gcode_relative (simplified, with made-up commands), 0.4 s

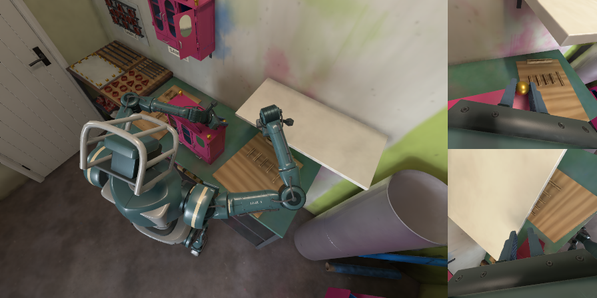R 473 -339 466, 42 0 -91, -82 -44 -37, 22. L 534 -117 330, 56 -54 -63, -69 -73 1, 25. Base. Camera -138 -344 1234, 48 16 -86, 36 -93 3

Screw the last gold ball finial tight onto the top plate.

T2 G91 G1 X1.0 Y3.1 Z3.3 A0.0 B0.1 C0.0 S40.3
